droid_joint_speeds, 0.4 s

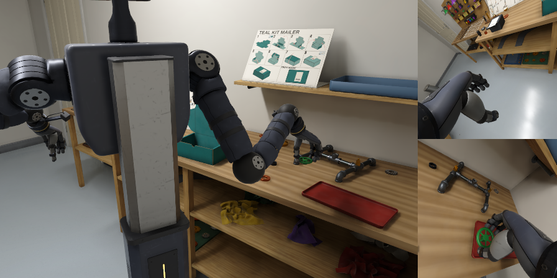R joints -38 7 79 119 20 -80 35, 17 -650 919, -1 -1 -100, -10 -99 1, 49, tips 15 15 125, 21 79 125, 3 80 126, -12 74 121, -27 75 109. L joints 35 66 -56 131 39 -61 45, 435 216 953, 0 0 -100, -94 35 0, 61, tips 15 -9 125, 21 -85 125, 4 -85 125, -13 -86 122, -27 -88 109. Torso joints 774. Base. Camera -782 169 1381, 84 -42 -33, -45 -89 -1

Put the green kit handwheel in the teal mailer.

[0.18, 0.04, -0.47, 0.36, -0.27, -0.25, 0.16, 0.64, 0.000, 0.000, 0.000, 0.000, 0.000, 0.000, 0.000, 0.000, 0.000, 0.000, 0.000, 0.000, 0.000, 0.000, 0.000, 0.00, 0.00, 0.00, 0.00, 0.00, 0.00, 0.00, 0.36, 0.000, 0.000, 0.000, 0.000, 0.000, 0.000, 0.000, 0.000, 0.000, 0.000, 0.000, 0.000, 0.000, 0.000, 0.000, 0.001, 0.000, 0.000, 0.000]
